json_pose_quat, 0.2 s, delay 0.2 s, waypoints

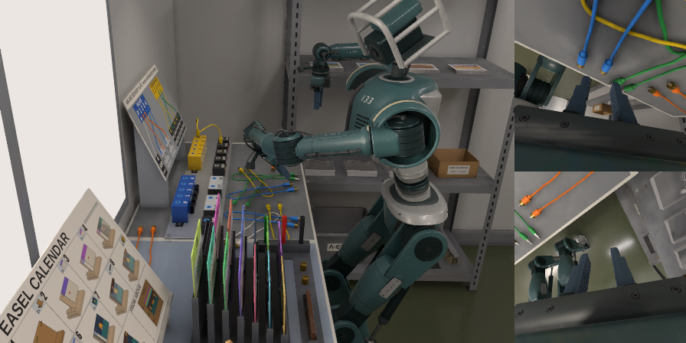R 198 -475 226, 0 -1 -100, -34 -94 1, 32. L 335 -179 60, -52 -25 -82, 44 -90 -1, 32. Base. Camera 427 1469 807, 0 -91 -41, -100 -1 2
{"right": {"position": [0.198, -0.475, 0.226], "rotation": [0.004, 0.985, -0.171, 0.001], "gripper": 0.032}, "left": {"position": [0.335, -0.179, 0.060], "rotation": [0.066, 0.928, 0.217, -0.297], "gripper": 0.032}, "base": [0.000, 0.000, 0.000]}

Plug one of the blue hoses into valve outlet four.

{"right": {"position": [0.199, -0.475, 0.225], "rotation": [0.004, 0.986, -0.168, 0.003]}, "left": {"position": [0.331, -0.189, 0.055], "rotation": [0.064, 0.929, 0.213, -0.297]}}
